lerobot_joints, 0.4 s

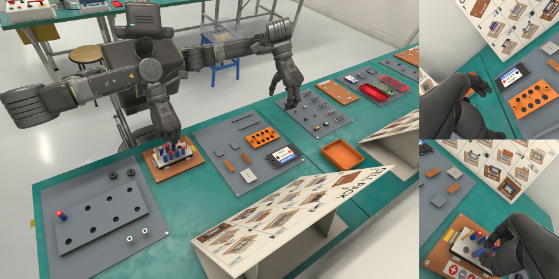R joints 140 29 -88 120 83 -93 90, 489 -50 78, 0 -1 -100, 100 0 0, 3, tips 15 33 124, 16 57 126, 7 45 63, -10 43 55, -22 42 51. L joints 138 66 -80 103 86 -91 36, 553 339 147, 0 0 -100, -100 0 0, 73, tips 15 -3 124, 24 -91 125, 6 -91 125, -10 -41 66, -21 -39 60. Torso joints 72. Base. Camera 960 -217 639, -55 37 -75, 50 86 5
{"right_j1.pos": 139.9, "right_j2.pos": 29.4, "right_j3.pos": -87.6, "right_j4.pos": 119.9, "right_j5.pos": 82.6, "right_j6.pos": -92.6, "right_j7.pos": 90.1, "right_grip.pos": 3, "right_thumb_x.pos": 15.4, "right_thumb_y.pos": 33.5, "right_thumb_z.pos": 123.9, "right_index_x.pos": 16.1, "right_index_y.pos": 57.3, "right_index_z.pos": 125.5, "right_middle_x.pos": 6.6, "right_middle_y.pos": 45.3, "right_middle_z.pos": 62.8, "right_ring_x.pos": -10.2, "right_ring_y.pos": 42.6, "right_ring_z.pos": 55.5, "right_little_x.pos": -22.2, "right_little_y.pos": 41.8, "right_little_z.pos": 50.7, "left_j1.pos": 137.9, "left_j2.pos": 66.2, "left_j3.pos": -79.8, "left_j4.pos": 102.8, "left_j5.pos": 85.9, "left_j6.pos": -91.4, "left_j7.pos": 36.2, "left_grip.pos": 76, "left_thumb_x.pos": 15.0, "left_thumb_y.pos": -2.7, "left_thumb_z.pos": 124.5, "left_index_x.pos": 23.5, "left_index_y.pos": -90.5, "left_index_z.pos": 125.3, "left_middle_x.pos": 6.3, "left_middle_y.pos": -91.1, "left_middle_z.pos": 125.1, "left_ring_x.pos": -9.7, "left_ring_y.pos": -40.6, "left_ring_z.pos": 65.6, "left_little_x.pos": -21.4, "left_little_y.pos": -38.6, "left_little_z.pos": 59.7, "t1.pos": 71.8, "forward.pos": 0.0, "left.pos": 0.0, "turn_left.pos": 0.0}

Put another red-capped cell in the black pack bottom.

{"right_j1.pos": 139.7, "right_j2.pos": 29.5, "right_j3.pos": -87.7, "right_j4.pos": 119.9, "right_j5.pos": 82.4, "right_j6.pos": -92.5, "right_j7.pos": 90.0, "right_grip.pos": 0, "right_thumb_x.pos": 16.1, "right_thumb_y.pos": 44.4, "right_thumb_z.pos": 120.9, "right_index_x.pos": 17.8, "right_index_y.pos": 45.9, "right_index_z.pos": 121.7, "right_middle_x.pos": 6.5, "right_middle_y.pos": 45.3, "right_middle_z.pos": 62.6, "right_ring_x.pos": -10.7, "right_ring_y.pos": 42.1, "right_ring_z.pos": 56.1, "right_little_x.pos": -21.8, "right_little_y.pos": 41.8, "right_little_z.pos": 50.5, "left_j1.pos": 137.9, "left_j2.pos": 66.2, "left_j3.pos": -79.8, "left_j4.pos": 102.8, "left_j5.pos": 85.9, "left_j6.pos": -91.4, "left_j7.pos": 36.2, "left_grip.pos": 77, "left_thumb_x.pos": 15.1, "left_thumb_y.pos": -2.0, "left_thumb_z.pos": 124.4, "left_index_x.pos": 23.5, "left_index_y.pos": -90.9, "left_index_z.pos": 125.2, "left_middle_x.pos": 6.3, "left_middle_y.pos": -91.4, "left_middle_z.pos": 125.1, "left_ring_x.pos": -9.7, "left_ring_y.pos": -40.6, "left_ring_z.pos": 65.1, "left_little_x.pos": -21.2, "left_little_y.pos": -38.6, "left_little_z.pos": 59.7, "t1.pos": 71.9, "forward.pos": 0.1, "left.pos": -0.1, "turn_left.pos": 0.0}
